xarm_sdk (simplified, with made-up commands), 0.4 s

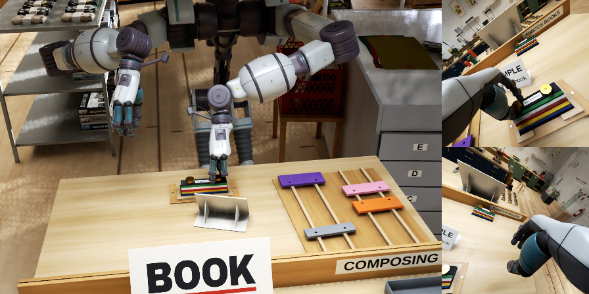R 691 -403 275, 1 0 -100, 90 -44 1, 42, tips 21 27 154, 34 89 155, 9 89 155. L 703 -145 74, 0 0 -100, -100 5 0, 1, tips 3 -43 153, 41 -74 155, 9 -55 87. Base. Camera 2136 -360 1022, -85 14 -50, 17 99 -2
right.set_servo_cartesian([691.0, -403.4, 274.7, 179.5, -0.2, 64.1])
right.set_gripper_position(301)
right.move_thumb(21.2, 26.8, 153.5)
right.move_index(34.1, 89.2, 155.0)
right.move_middle(9.3, 89.5, 154.5)
left.set_servo_cartesian([703.2, -144.5, 73.6, 180.0, -0.2, -92.8])
left.set_gripper_position(9)
left.move_thumb(3.4, -42.9, 153.3)
left.move_index(40.6, -73.9, 154.7)
left.move_middle(8.8, -55.3, 87.1)
base.move(0.0, 0.0, 0.0)

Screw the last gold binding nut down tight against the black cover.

right.set_servo_cartesian([691.1, -403.4, 274.8, 179.5, -0.2, 64.1])
right.move_thumb(21.4, 26.7, 153.5)
right.move_middle(9.2, 89.5, 154.5)
left.set_servo_cartesian([702.8, -144.9, 72.6, 179.8, -0.1, -92.9])
left.set_gripper_position(93)
left.move_thumb(22.0, -37.1, 152.5)
left.move_index(23.5, -79.7, 153.9)
left.move_middle(8.7, -55.3, 86.8)
base.move(0.0, 0.1, 0.0)
